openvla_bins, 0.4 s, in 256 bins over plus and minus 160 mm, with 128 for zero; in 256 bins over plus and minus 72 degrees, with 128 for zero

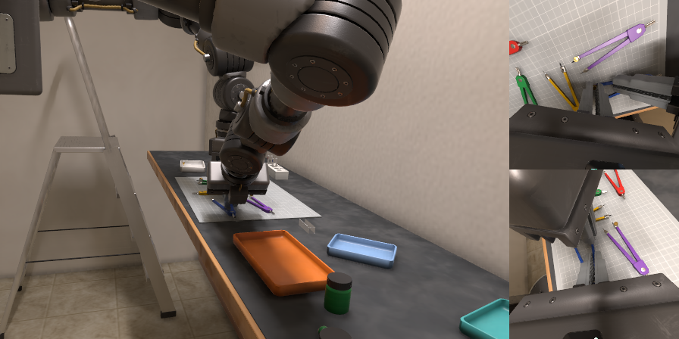R -48 64 828, -16 49 85, 98 2 17, 5. L -56 47 873, -6 97 22, -25 20 -95, 7. Base. Camera 257, 6 -98 -21

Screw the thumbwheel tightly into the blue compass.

128 128 128 128 128 128 1 128 128 128 127 128 128 51 128 128 128
